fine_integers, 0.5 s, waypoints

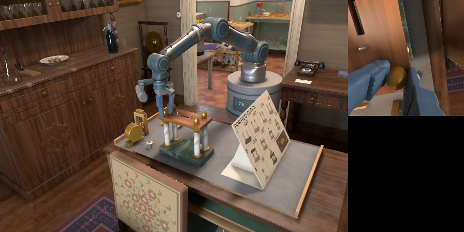R 742 -179 235, 0 0 -100, 88 -48 0, 25. Base. Camera 1615 543 796, -71 -54 -45, -58 82 -6
74161,-17869,23497,-26985,-16073,-10,2484,0,0,0

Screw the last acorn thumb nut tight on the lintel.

73834,-18099,23497,-28974,-11965,-17,1260,-47,-24,1
